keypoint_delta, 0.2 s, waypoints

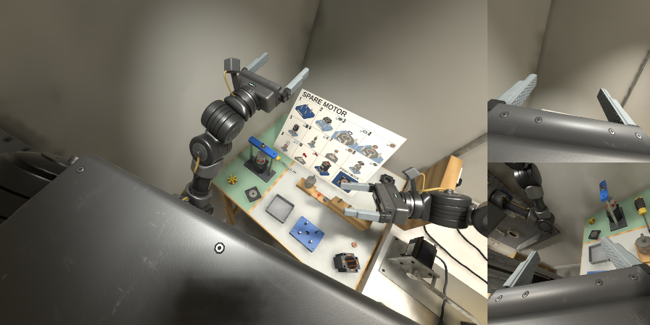R 291 485 188, -92 30 25, 37 45 81, 110. L 96 248 435, 68 -20 71, 71 -7 -70, 110. Base. Camera 750, 0 85 53, 100 0 0

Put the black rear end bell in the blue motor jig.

R480516521506534492520543479 L500500500500500500500500500 B500500500
